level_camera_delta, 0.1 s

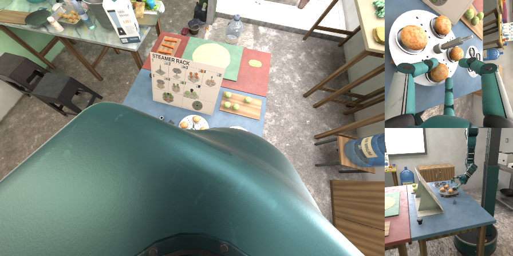R -5 712 221, 67 61 43, 72 -39 -57, 49, tips 0 -34 152, 27 16 152, -28 16 152. Base. Head 37 70. Camera 793, 0 94 35, 100 0 0

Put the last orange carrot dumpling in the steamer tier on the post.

R493496503497501505495t500502500i498499500m502499500
